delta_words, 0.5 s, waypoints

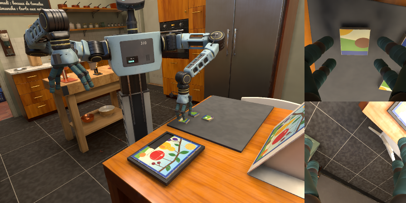R -307 160 625, 0 100 1, 100 0 -7, 112, tips 19 -66 131, 19 66 131, -19 66 131, -19 -66 131. L 146 466 945, 0 100 0, 58 0 81, 58, tips 19 37 131, 19 -37 131, -19 -37 131, -19 37 131. Base. Camera 526, -3 36 93, 100 9 0

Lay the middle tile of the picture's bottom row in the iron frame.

R right 0i500500500m500500500r500500500 L left 1 down 22 cw 1 close 2t500498500i500504500m500503500r500497500 B500500500
